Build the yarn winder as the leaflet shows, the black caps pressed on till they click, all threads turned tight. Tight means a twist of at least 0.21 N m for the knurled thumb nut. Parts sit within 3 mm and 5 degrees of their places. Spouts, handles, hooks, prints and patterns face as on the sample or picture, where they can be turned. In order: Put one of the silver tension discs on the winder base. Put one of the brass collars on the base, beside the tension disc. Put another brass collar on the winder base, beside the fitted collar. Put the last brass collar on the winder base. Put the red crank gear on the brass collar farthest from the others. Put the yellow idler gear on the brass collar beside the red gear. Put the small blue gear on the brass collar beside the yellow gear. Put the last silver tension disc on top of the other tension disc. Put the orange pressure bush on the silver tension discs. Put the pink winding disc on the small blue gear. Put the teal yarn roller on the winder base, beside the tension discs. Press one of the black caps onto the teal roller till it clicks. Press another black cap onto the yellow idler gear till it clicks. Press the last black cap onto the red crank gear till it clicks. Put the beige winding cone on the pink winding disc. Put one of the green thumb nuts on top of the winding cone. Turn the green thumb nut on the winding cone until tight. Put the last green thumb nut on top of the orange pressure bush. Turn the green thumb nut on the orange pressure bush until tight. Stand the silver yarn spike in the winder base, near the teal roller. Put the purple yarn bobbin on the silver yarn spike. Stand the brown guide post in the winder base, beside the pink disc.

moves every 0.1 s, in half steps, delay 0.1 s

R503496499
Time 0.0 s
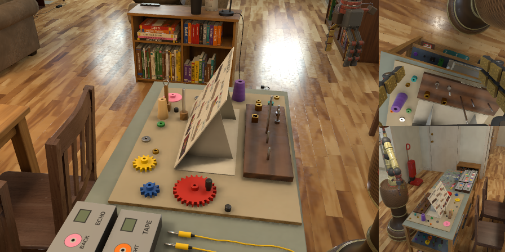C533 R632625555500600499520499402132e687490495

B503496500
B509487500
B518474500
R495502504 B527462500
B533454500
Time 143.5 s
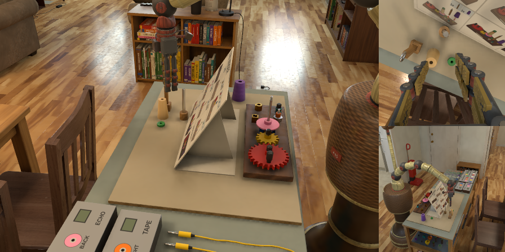C533 R480652556502600499534498406052e575545533

R476540518
R493514505501502503500
R501500498
hold
hold
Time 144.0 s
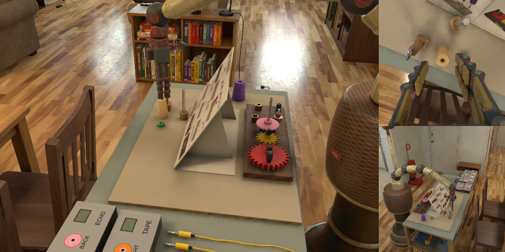C533 R476658558501600499532499405052e572551535

hold
R501496498
hold
R504504498
R505522496
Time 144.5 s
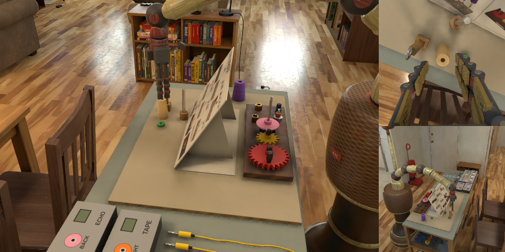C533 R476658558500600499532499405052e572552535

R505538496
R502542497
R504536498
R504528498501500503500
R504514498
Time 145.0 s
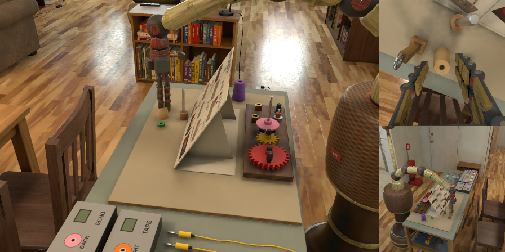C533 R476669558500600500532499405052e570557535

R504504498
hold
R503496499
R503496499500500500475
hold
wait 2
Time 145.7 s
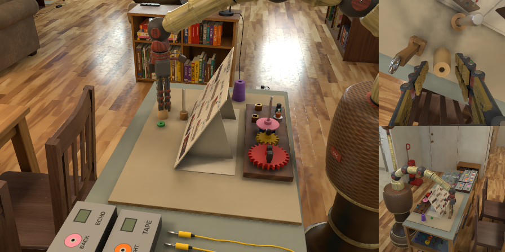C533 R476670558500600500532500405052e570557535

hold
hold
hold
hold
hold
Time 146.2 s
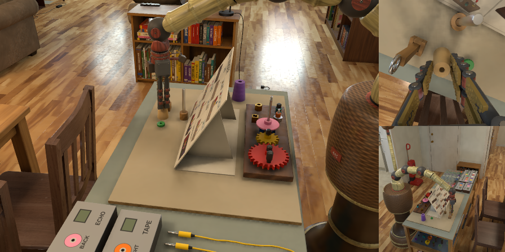C533 R476670558500600500532500405033e570557535

hold
R504496498500500500490
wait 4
R503496499
hold
R504494498
hold
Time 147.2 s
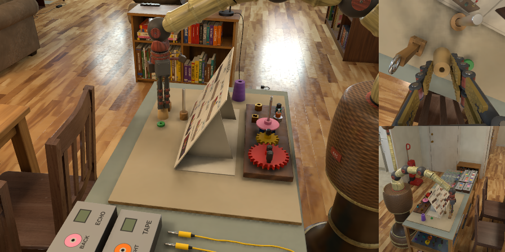C533 R476670558500600500532500405032e570557535

hold
hold
R505470496
R510440490
R524406474
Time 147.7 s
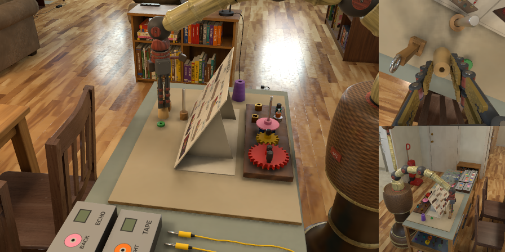C533 R477665557500600500532500405032e571553534

R543394458
R554390446499500502500
R561392445
R570398450
R573398456
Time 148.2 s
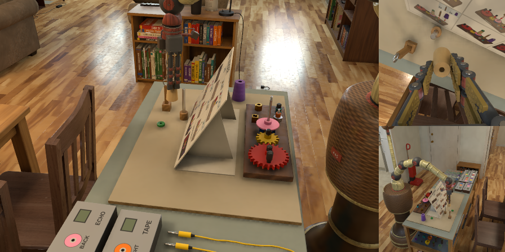C533 R490639545498600500532500405032e586527527

R581400463
R585398468
R588400472
R588402472
R589404473
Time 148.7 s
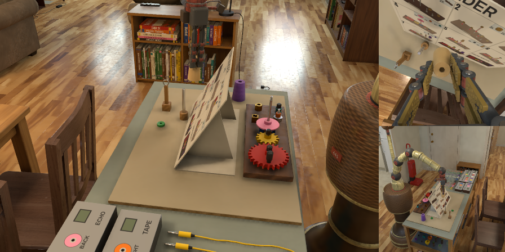C533 R511615537498600499532500405032e609507521

R594408473
R602420471
R611436471
R619470469
R621504470
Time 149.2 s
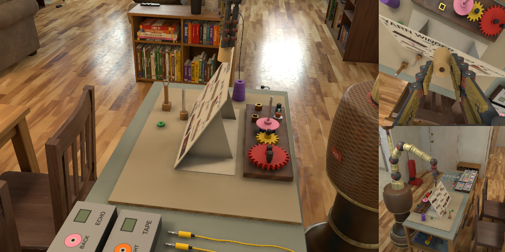C533 R537598530498600499532500405032e636493515

R618540471
R608562472
R600578474
R592582476501500498500
R577576482
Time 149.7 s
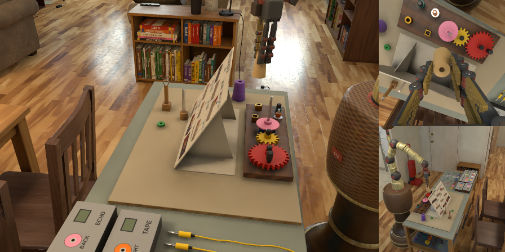C533 R563614523498600500532500405032e653491512

R558564487
R532538493
R514514496
hold
R503498502
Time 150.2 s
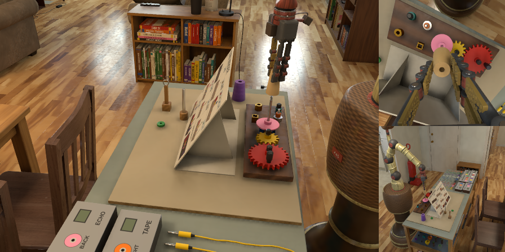C533 R571624521499600500532500405032e655492512

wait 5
R502498501
hold
hold
hold
R501506503
R501518503498500499500
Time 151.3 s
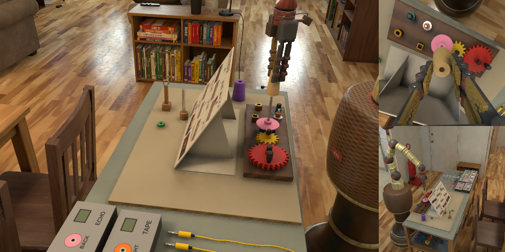C533 R571624521499600500532500405032e654492512

R501528503
R499536502500500500500
R502552501
R503570499
R503580499
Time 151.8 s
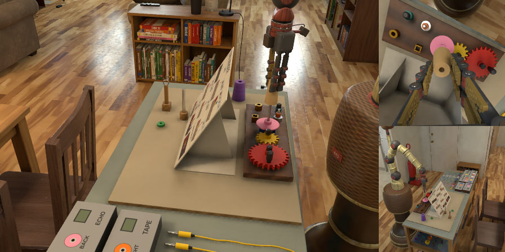C533 R571637521500600500532500405032e645495513

R502576501
R502556501
R503536502500500500511
R503514502
hold
